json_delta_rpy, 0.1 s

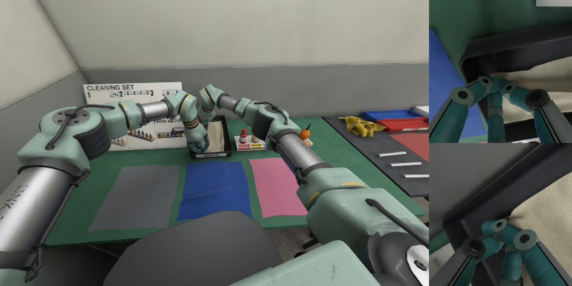R 769 -168 31, 48 4 -88, -86 -19 -48, 19, tips 0 14 138, 1 -16 142, 21 6 136. L 562 -106 36, 2 -20 -98, 99 13 -1, 0, tips 0 4 148, 8 -2 148, 0 -8 145. Base. Head -17 43. Camera 107 -26 505, 70 -22 -69, -30 -96 0

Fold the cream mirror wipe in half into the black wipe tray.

{"right": {"position": {"x": 1.6, "y": 1.1, "z": 0.0}, "rotation": {"roll": 0.3, "pitch": -0.1, "yaw": 0.1}, "grip": 0.31}, "left": {"position": {"x": 0.3, "y": 1.3, "z": -0.2}, "rotation": {"roll": 0.3, "pitch": -0.1, "yaw": 0.2}, "grip": 0.30}}
